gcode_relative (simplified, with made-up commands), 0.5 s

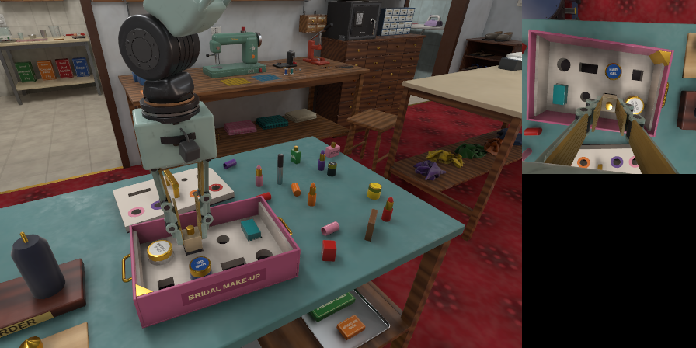R 714 640 76, 0 -1 -100, 11 99 -1, 33. Camera 228 739 478, 76 -41 -50, -47 -88 0

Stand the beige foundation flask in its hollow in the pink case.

G91 G1 X0.1 Y-0.4 Z-7.1 A0.4 B0.3 C0.0 S24.2
